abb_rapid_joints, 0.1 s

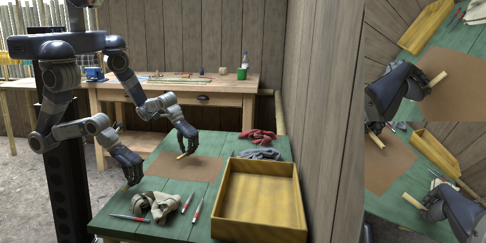R joints 13 -26 -2 131 4 -69 -9, 329 -223 40, 0 0 -100, 100 -5 0, 7, tips 15 34 124, 22 56 126, 4 56 125, -13 54 122, -27 53 109. L joints 40 29 -79 104 16 -73 22, 460 45 47, 0 0 -100, -91 42 0, 7, tips 16 -34 124, 21 -56 126, 4 -56 125, -12 -54 122, -28 -52 109. Torso joints 569. Base. Camera 776 -1149 580, -26 92 -30, 97 26 -2
T_ROB_R: MoveAbsJ [13.0,-25.5,-2.4,131.2,4.2,-69.2,-8.6], vmax, fine, tool0;
T_ROB_R: g_MoveTo 7.2;
T_ROB_R: Set_thumb [15.5,33.7,124.1];
T_ROB_R: Set_index [21.5,56.2,126.0];
T_ROB_R: Set_middle [3.6,55.7,124.9];
T_ROB_R: Set_ring [-12.9,54.0,122.1];
T_ROB_R: Set_little [-27.2,52.7,109.2];
T_ROB_L: MoveAbsJ [40.0,29.5,-78.6,104.2,16.2,-73.5,22.4], vmax, fine, tool0;
T_ROB_L: g_MoveTo 7.0;
T_ROB_L: Set_thumb [15.6,-34.0,124.4];
T_ROB_L: Set_index [20.7,-56.5,125.6];
T_ROB_L: Set_middle [3.7,-55.6,124.9];
T_ROB_L: Set_ring [-12.3,-53.8,121.9];
T_ROB_L: Set_little [-27.6,-52.1,109.3];
Set_torso [568.8];
Set_base [0.0,0.0,0.0];

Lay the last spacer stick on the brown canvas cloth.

T_ROB_R: MoveAbsJ [13.0,-25.2,-2.0,131.7,4.9,-70.2,-9.3], vmax, fine, tool0;
T_ROB_R: g_MoveTo 0.0;
T_ROB_R: Set_thumb [14.8,47.8,119.3];
T_ROB_R: Set_index [20.7,46.6,122.6];
T_ROB_R: Set_middle [4.0,52.3,123.0];
T_ROB_R: Set_ring [-12.6,52.0,121.3];
T_ROB_R: Set_little [-27.1,52.7,109.2];
T_ROB_L: MoveAbsJ [32.5,28.4,-75.8,103.6,8.3,-77.9,33.8], vmax, fine, tool0;
T_ROB_L: g_MoveTo 0.0;
T_ROB_L: Set_thumb [14.9,-49.0,119.4];
T_ROB_L: Set_index [20.7,-47.4,122.8];
T_ROB_L: Set_middle [4.1,-52.3,124.1];
T_ROB_L: Set_ring [-12.7,-52.1,121.4];
T_ROB_L: Set_little [-28.0,-52.7,109.2];
Set_base [-0.1,-0.1,0.0];
